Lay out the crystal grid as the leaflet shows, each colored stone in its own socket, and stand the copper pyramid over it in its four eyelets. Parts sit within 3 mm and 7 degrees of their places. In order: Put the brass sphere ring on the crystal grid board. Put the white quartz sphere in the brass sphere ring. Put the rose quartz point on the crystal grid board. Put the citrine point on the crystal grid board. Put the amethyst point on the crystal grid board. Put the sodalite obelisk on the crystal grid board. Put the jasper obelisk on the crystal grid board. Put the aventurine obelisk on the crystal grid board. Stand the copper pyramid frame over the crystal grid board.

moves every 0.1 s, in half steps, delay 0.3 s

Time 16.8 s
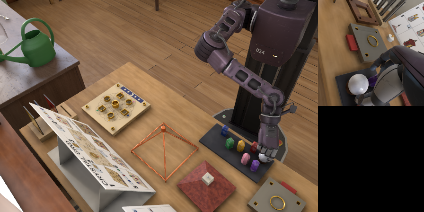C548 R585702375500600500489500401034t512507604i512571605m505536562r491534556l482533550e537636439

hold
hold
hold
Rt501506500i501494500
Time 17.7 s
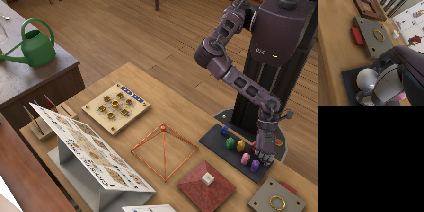C548 R585709375500600500489500401027t513511604i513566605m505536562r491534556l482533550e537641438

Rt500500501
Rt500504500i500495500m500500499r500500499l500500499
Rt500509499i501490499m500500497r500500497l500500498
Rt501512498i502488498
R502488502m500500497l500500498e502482500
R502470502t501513498i501487498m500500497r500500498l501500498e500472502
R493444505r500500498
R478420513m500500497r500500498l501500498
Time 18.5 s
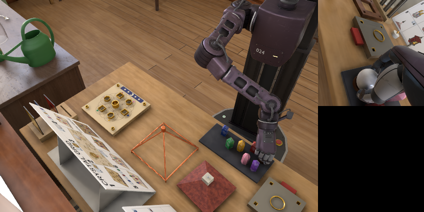C548 R585709375500600500489500401022t513515605i513563605m505537560r492534553l482533548e537641438

R449426526500502502500i501487497r500500498l500500498
R418452542500506500500e436458557
R397480550500512500500m500500498r500500498l500500498
R388494555500516500500
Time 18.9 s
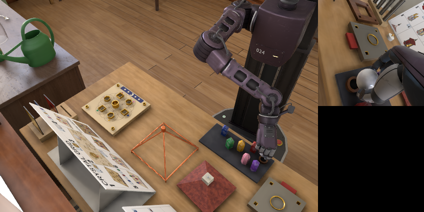C548 R583700376500600500489500401022t513515605i512562606m505537557r492534551l483533546e535634440

R388500557502520500500
R390502555502522500500m500501498r500501499l500501499e436496581
R390502555502524500500e444494582
R392502556502524502500e453498580
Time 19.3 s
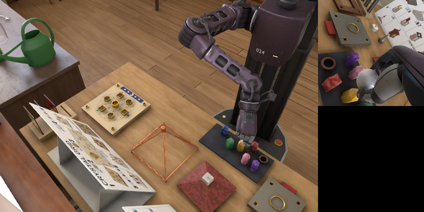C548 R568694383500600499483499401022t513515605i512562605m505537555r492533549l482533544e522628453

R390500555502524502500e456502584
R390500553500522500500r500501499l500501499e462500587
R390500553500522500500
R390500555500524500500
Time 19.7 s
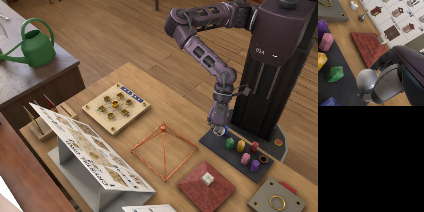C548 R543694396500600500467500406022t513515605i512562605m505538553r492534548l482534543e511628469

R392502556502524502500
R390502555502524502500e484508576
R390500553502522502500e489506571
R390500555500522500500e493504568
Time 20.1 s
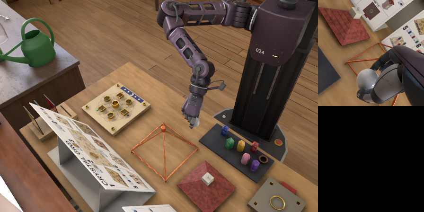C548 R521695406500600500453500412022t513515605i512562605m505538553r492535547l482535542e504629486

R390500553500524500500
R390500555500524500500
R390500553502524502500
R390500555502522502500
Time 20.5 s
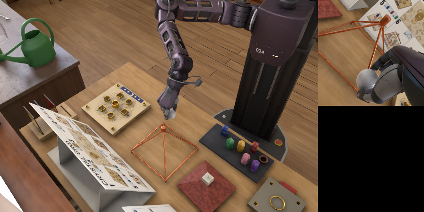C548 R499695417500600500440500420022t513515605i512562605m505538552r492535547l482535542e501631500

R392500554500524502500e501506531
R390500555500524502500e501504520
R390500555500522502500
R390500553500516500500
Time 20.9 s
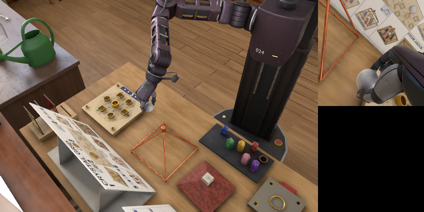C548 R477696428500600500428500430022t513515605i512562605m505538552r492535547l482535542e501633509

R399504551500512500500t500513498r499501499
R410508544502508502500
R436516532
R469522515500502502500
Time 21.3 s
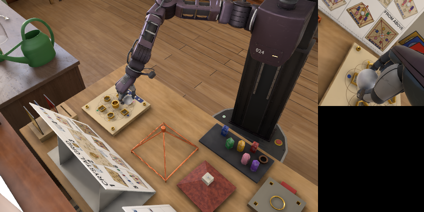C548 R456696439500600500419500441022t513515605i512562605m505538552r492535547l482535542e501635513

R493522505
hold
hold
hold
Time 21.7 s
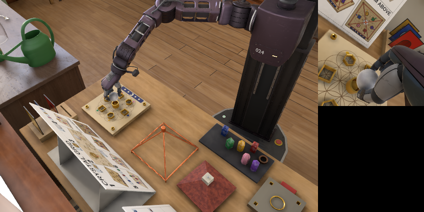C548 R442699446500600501417501444022t512515605i512562605m505538552r491536547l482535542e501638511

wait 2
R504500499
R505504497
R505508495
R505508497
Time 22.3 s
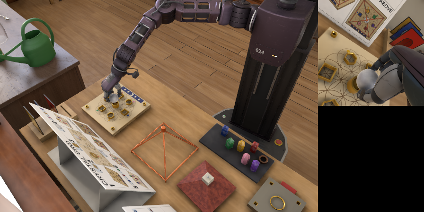C548 R442701446500600500417500444022t512515605i512562605m505538552r491536547l482535542e501639510

R504508499
R504508501e501496496
R502506500
R502502500
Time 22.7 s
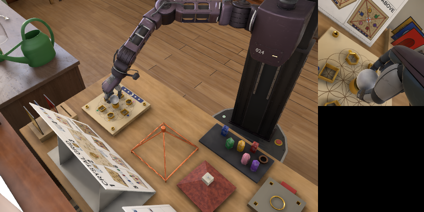C548 R442703445500600500417500444022t512515605i512562605m505538552r491536547l482535542e501639510

hold
hold
hold
Rt500509499i502491499
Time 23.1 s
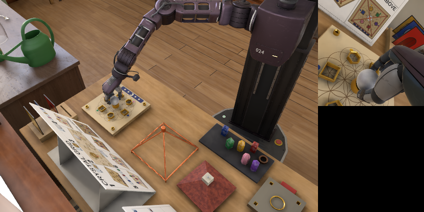C548 R442704445500600500417500445022t512515605i512562605m505538552r491536547l482535542e501639509

R502496498t500503500i500498500
Rt500499500i500501500
Rt500497500i499503500
Rt500495500i500505500
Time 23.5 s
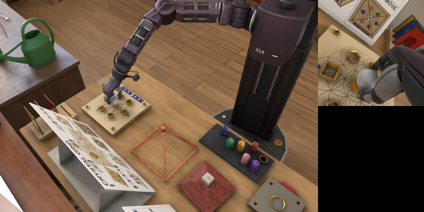C548 R442704445500600500417500444022t512515605i512562605m505538552r491536547l482535542e501639509

Rt500492500i500509500m500499504r500500501l500499501
Rt501495500i501507500m500498506r500498505l500498504
Ri501504500m500499506r500499504l501497504
R504488501t501504500i501495500m500500506r500499507l501499506
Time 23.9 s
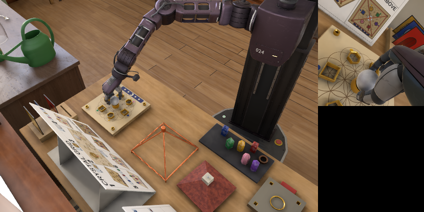C548 R442704445500600500417500444026t512512605i512564605m505538552r491536547l482535542e501639509

R504470501t500509499i500490499m500501503r500500504l501500503
R519452493t500504500i500497500m500501503r500499504l500500503
R544440477500498500500t500503500i500497500
R573446461498494500500t500499500i500503500
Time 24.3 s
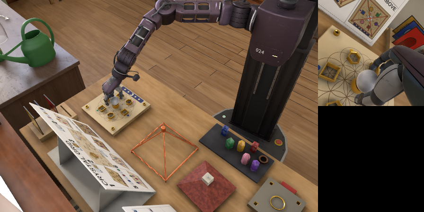C548 R442704445500600500417500444034t513507605i513572605m505536558r491534551l482533546e501639509

R593464448498490498500t500499500
R602484443499488496500e503482496
R606496442497486495500e500486486
R606498442497484495500e501488484
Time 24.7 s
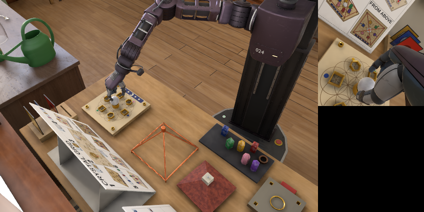C548 R449694441500600500418500443026t513512605i513565605m505537562r491533555l482533550e501635512

R606498442497484493500e500492476
R607498440497482493500e499494465
R606500442497482495500e500494462
R606500442495482495500e502490460
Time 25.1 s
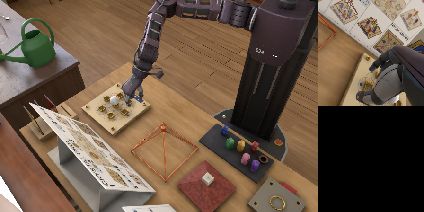C548 R469692430502600498423500436028t513512605i513567605m505537562r491533555l482533550e501632510

R606498442495484495500
R606498442495484493500
R606498442497484493500
R604500444497482495500e510494437
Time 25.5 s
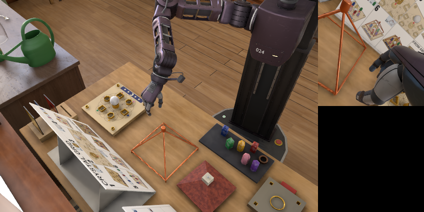C548 R489692418505600496431501428028t513511605i513567605m505537562r491533555l482533550e502630503

R604498442497482495500e515492431
R606498442495482495500e517496432
R606498442495484495500e522500428
R606500442495484495500e526500425
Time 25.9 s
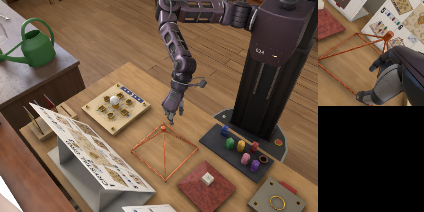C548 R510692407510599495439502420028t513511605i513567605m505537562r491533555l482533550e503629491

R606500442497484495500
R606500442497484495500
R606500442497484495500
R606502442495484495500e546508424
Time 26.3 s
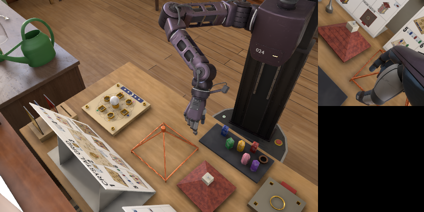C548 R527692397513599493448501415028t513511605i513567605m505537562r491533555l482533550e507628477

R604504444497486495500e552506425
R597508449497490495500e553508432
R584514455
R560520467498498500500
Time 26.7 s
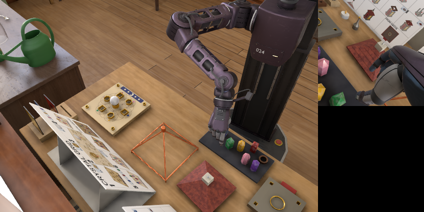C548 R550692383517598493459501409028t513511605i513567605m505537562r491533555l482533550e515630461

R531524485
R511520498
R502512502
hold
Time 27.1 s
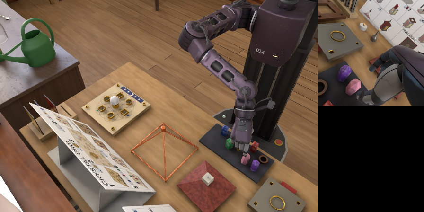C548 R567695374519598493463500407028t513511605i513567605m505537562r491533555l482533550e524632449

hold
hold
R500508500498498500500t500503500i500498500
R500520498t500508499i500493500m500500499r500501499l501500499
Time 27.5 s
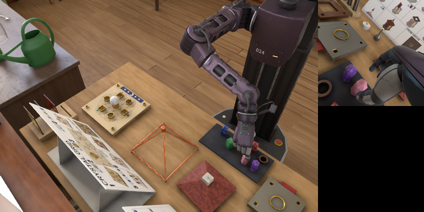C548 R568698374519598492463500407028t513511605i513567605m505537562r491533555l482533550e525634448

R500532498t500502500i500498500m500499500r501500500l501500500
R502536500t500506499i500494499m500500499r500500499
R502530500t500499500i500500501m500500501r500500501l500500501
R502522500i500500501
hold
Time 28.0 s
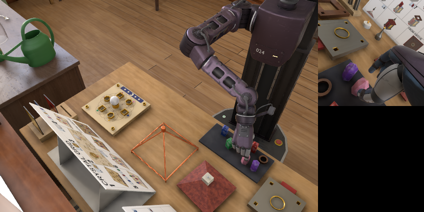C548 R568701373519598492464499407021t513516604i513563605m505537562r491534555l482533549e525637448

hold
hold
Rt500504500i500493499
hold
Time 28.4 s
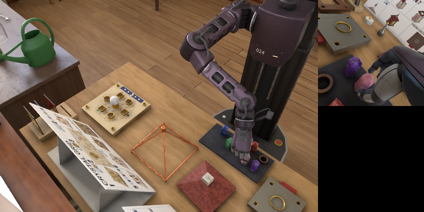C548 R567706373519598492464499407021t513516604i513563606m505537562r492534556l482532550e525641447

Rt500504500i500493499
Rt500504500i500495500
hold
Rt500504500i500496500
Rt500504500i500495500
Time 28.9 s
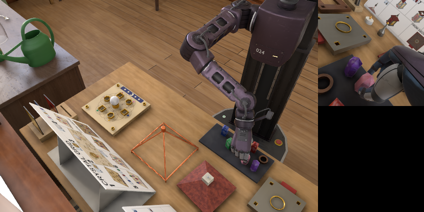C548 R567706373519598492464499407016t513519604i513557605m505537562r492534556l482533550e525641447

Rt500501500i500498500
Rt500507498i501493497m500500499r500500498l500500499
Rt501512496i502487495m500500497l501500498
R502498502t501515496i502486495r500500497
R500480502m500500497l501500498
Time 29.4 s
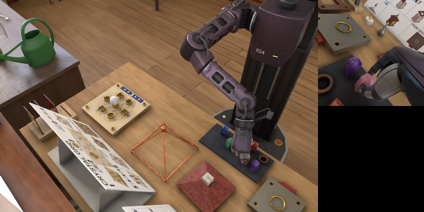C548 R567706373519598492464499407011t513522605i513554606m505537562r492534556l482533550e525641447

R491460505m500500497r500500498l501500498e495466507
R465444519500504500500r500500498
R434442534500508500500m500500497r500500498l500500498
R407452548500514500500
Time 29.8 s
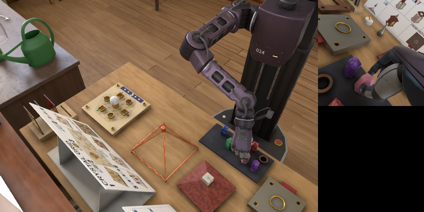C548 R567704374519598492464499407009t513523604i513552605m505537559r492534553l483533548e525640448

R396468552502520500500m500500498r500500498l500500498e445476576
R394482554502524500500m500500498r500500498e452484575
R392486554502526500500e455484580
R392488556500526500500m500500498r500501498l500501499e461492577
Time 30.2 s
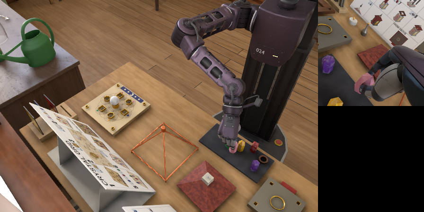C548 R553694380519598490458499409009t513523604i513552605m506537556r492534551l482533546e518632457

R394488558500528500500e465494580
R393488560500528500500e469500580
R397490561502526500500e476498577
R397492565502526500500
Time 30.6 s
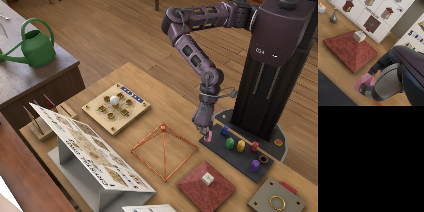C548 R532692391517598487443500418009t513523604i513552605m506537554r492534549l482533544e509630472

R400492567502528500500
R402492571500528500500
R403494574500528502500e490508577
R405496576500526502500e495506572
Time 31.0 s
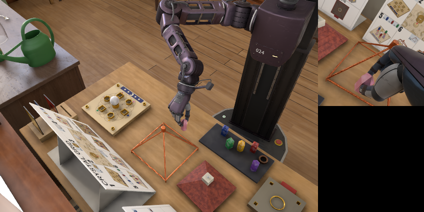C548 R514690402516598485430500428009t513523604i513552605m506537553r492534548l482534544e503630488

R409498577502526500500e499506571
R408500581502526500500e503510573
R410500583500528500500
R412500583500528502500
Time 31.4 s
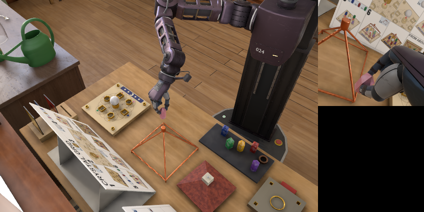C548 R492689418512598482417500444009t513523604i513552605m506537553r492534548l482534544e501631503

R412500583502526502500
R414502583502524500500
R416510582500520500500
R433526564500514500500e507512532
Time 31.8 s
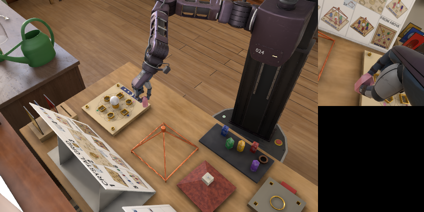C548 R476689432509598480409500458009t513523604i513552605m506537553r492534548l482534544e502634517

R452540545
R476542521
R493536509
R502520500
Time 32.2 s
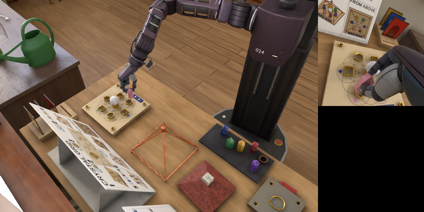C548 R459693449507598480404501471009t513523604i513552605m506537553r492534548l482534544e504637526

hold
hold
hold
R502500498500502502500
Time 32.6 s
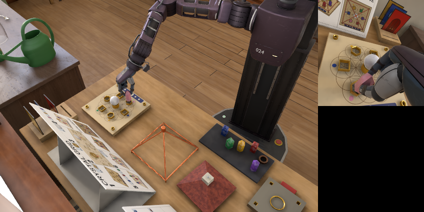C548 R456699450507598480404501471009t513523604i513552605m506537553r492534548l482534544e504639526

R501504496500504502500
R501508494
R501510496
R502510498
R502510500
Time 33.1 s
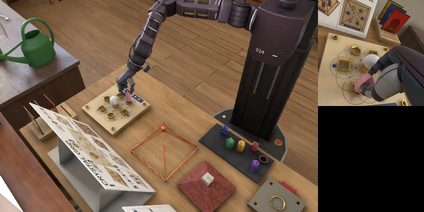C548 R456699450506598480404500472009t513523604i513552605m506537553r492534548l482534544e504639526

R502510500
R502510500
R502508500
R502504500
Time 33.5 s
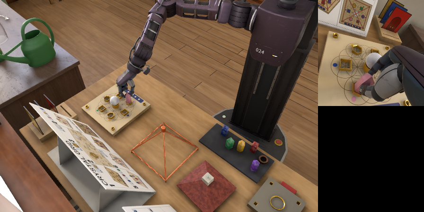C548 R456702450506598480404500473009t513523604i513552605m506537553r492534548l482534544e503640525

hold
hold
Rt501509498i501492498r500501499
R502498498t500501500i500499500r500500499
